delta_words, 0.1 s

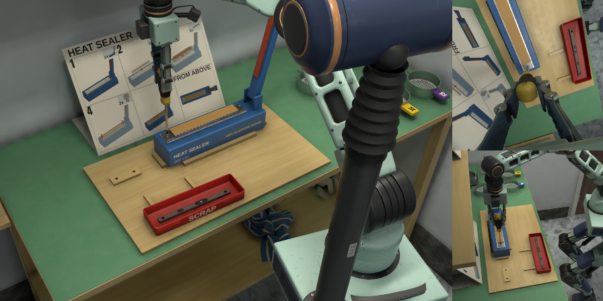R -138 787 1141, 0 100 -1, 46 0 -89, 31. Camera 1806, 1 66 75, 100 -2 0

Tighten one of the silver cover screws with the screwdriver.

R up 7 cw 4 close 31
